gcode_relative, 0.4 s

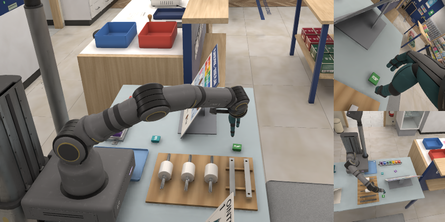R 524 323 956, -1 -1 -100, 15 99 -1, 52, tips 13 7 104, 18 71 105, 3 72 106. Base. Camera 476 -760 1682, -16 84 -51, 99 15 -5

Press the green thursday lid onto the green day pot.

G91 G1 X7.3 Y11.8 Z-25.0 A-0.1 B0.1 C0.7 S52.4
